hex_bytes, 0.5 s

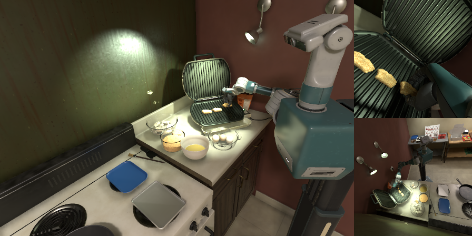R 311 585 1208, -3 99 15, -24 -15 96, 21, tips 15 26 125, 24 62 126, 6 63 126, -10 40 64, -22 39 57. Base. Camera 714, -4 49 87, 100 7 0

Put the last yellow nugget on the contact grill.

7D182695C7F67FC81EEEA800800800800800800800800800800800800800800800800800800
